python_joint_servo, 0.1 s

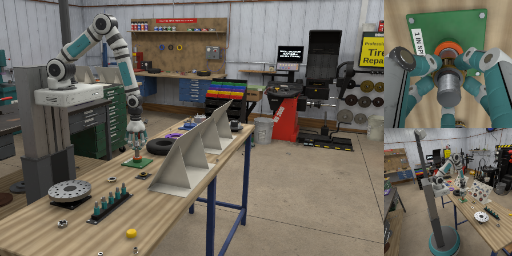R joints -11 44 121 0 15 68, 468 78 99, 0 0 -100, 54 -84 0, 36, tips 0 -25 146, 25 -8 146, 16 22 146, -15 21 146, -24 -8 146. Torso joints 936. Base. Camera 1384 -1345 670, -37 89 -27, 92 39 1
arm.servo_j([-0.188, 0.760, 2.120, 0.005, 0.261, 1.186])
arm.gripper.move(0.036)
arm.move_thumb(0.000, -0.025, 0.146)
arm.move_index(0.025, -0.008, 0.146)
arm.move_middle(0.016, 0.022, 0.146)
arm.move_ring(-0.015, 0.021, 0.146)
arm.move_little(-0.024, -0.008, 0.146)
torso.move(0.936)
base.move(0.000, 0.000, 0.000)

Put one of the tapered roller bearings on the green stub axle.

arm.servo_j([-0.190, 0.823, 2.094, 0.009, 0.223, 1.184])
arm.gripper.move(0.021)
arm.move_thumb(0.000, -0.014, 0.141)
arm.move_index(0.010, -0.002, 0.139)
arm.move_middle(0.010, 0.007, 0.139)
arm.move_ring(-0.008, 0.010, 0.140)
arm.move_little(-0.010, -0.007, 0.140)
